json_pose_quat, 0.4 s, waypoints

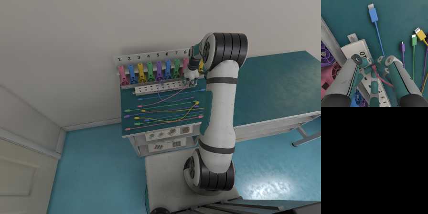R 644 -140 52, 0 0 -100, -32 95 0, 11, tips 0 -16 145, 12 -4 143, 7 9 143, -8 11 145, -12 -4 144. Base. Head -10 56. Camera 13 174 756, 55 -10 -83, -17 -99 0
{"arm": {"position": [0.644, -0.140, 0.052], "rotation": [0.002, 0.164, -0.986, -0.001], "gripper": 0.011, "thumb": [0.000, -0.016, 0.145], "index": [0.012, -0.004, 0.143], "middle": [0.007, 0.009, 0.143], "ring": [-0.008, 0.011, 0.145], "little": [-0.012, -0.004, 0.144]}, "base": [0.000, 0.000, 0.000], "head": [-0.172, 0.973]}

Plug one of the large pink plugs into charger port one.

{"arm": {"position": [0.652, -0.140, 0.052], "rotation": [0.001, 0.164, -0.987, -0.001], "gripper": 0.000, "thumb": [0.000, -0.009, 0.142], "index": [0.007, -0.002, 0.141], "middle": [0.004, 0.004, 0.140], "ring": [-0.003, 0.005, 0.141], "little": [-0.005, -0.002, 0.140]}}
